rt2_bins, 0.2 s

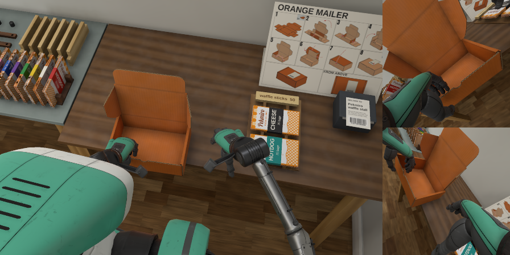R 439 -235 892, -1 0 -100, 83 56 -1, 96, tips 15 -12 123, 21 105 125, 4 106 125, -13 107 121, -27 101 104. L 409 46 815, 7 0 -100, -100 3 -7, 35, tips 15 -21 125, 21 -72 126, 4 -72 126, -13 -72 121, -27 -75 109. Base. Camera -77 -252 1890, 51 11 -85, 20 -98 -1

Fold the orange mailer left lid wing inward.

0 128 128 128 128 128 128 0 128 128 128 128 128 128 128 128 128 128 128 128 128 128 128 128 128 128 128 128 128 183 128 124 128 128 132 128 128 132 128 128 131 128 128 131 128 128 128 128
